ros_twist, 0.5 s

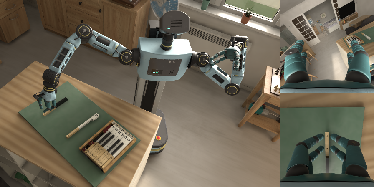R 301 -695 62, 26 -25 -93, -69 -72 0, 15, tips 19 -16 131, 19 16 131, -19 16 131, -19 -16 131. L 279 257 440, 74 -67 -8, -63 -65 -42, 112, tips 19 66 131, 19 -66 131, -19 -66 131, -19 66 131. Base. Camera 1109 -341 1184, -63 14 -76, 8 99 12

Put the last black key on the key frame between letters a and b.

right_twist: {linear: {x: -0.001, y: 0.000, z: -0.037}, angular: {x: 0.00, y: 0.00, z: 0.00}}
right_gripper: {position: 0.015}
right_thumb: {thumb_x: 0.000, thumb_y: 0.000, thumb_z: 0.000}
right_index: {index_x: 0.000, index_y: 0.000, index_z: 0.000}
right_middle: {middle_x: 0.000, middle_y: 0.000, middle_z: 0.000}
right_ring: {ring_x: 0.000, ring_y: 0.000, ring_z: 0.000}
left_twist: {linear: {x: 0.000, y: 0.000, z: 0.000}, angular: {x: 0.00, y: 0.00, z: 0.00}}
left_gripper: {position: 0.112}
left_thumb: {thumb_x: 0.000, thumb_y: 0.000, thumb_z: 0.000}
left_index: {index_x: 0.000, index_y: 0.000, index_z: 0.000}
left_middle: {middle_x: 0.000, middle_y: 0.000, middle_z: 0.000}
left_ring: {ring_x: 0.000, ring_y: 0.000, ring_z: 0.000}
cmd_vel: {linear: {x: 0.000, y: 0.000}, angular: {z: 0.000}}
